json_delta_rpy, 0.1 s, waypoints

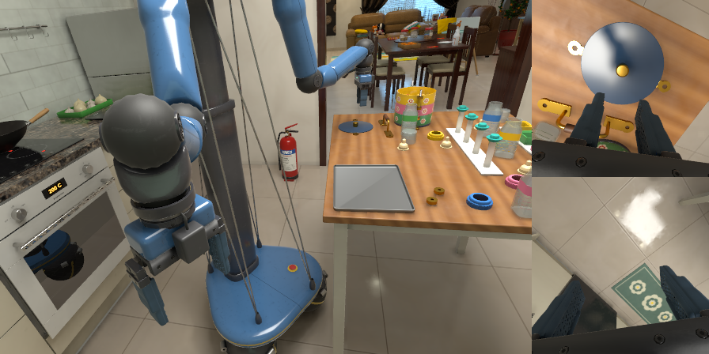R 491 -525 201, 0 0 -100, 0 100 0, 94. L 161 612 116, 0 0 -100, -67 75 0, 40. Base. Camera 787 -650 519, -63 61 -48, 73 67 -10

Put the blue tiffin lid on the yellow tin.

{"right": {"position": {"x": 0.4, "y": 0.3, "z": -0.5}}, "left": {"position": {"x": -18.5, "y": -16.9, "z": -50.0}, "rotation": {"roll": 0.0, "pitch": 0.4, "yaw": -12.3}}, "base": {"forward": 0.5, "left": -0.6, "turn_left": 0.0}}
